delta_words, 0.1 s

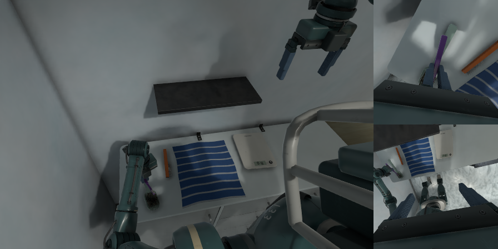R 305 273 451, 0 100 0, 98 0 21, 110. L -144 799 430, 0 100 -1, 80 1 60, 11. Base. Camera 864, 3 73 69, 100 -4 0

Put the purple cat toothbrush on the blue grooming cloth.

R right 0 L right 53 down 5 away 18 ccw 14 close 11 B500500500
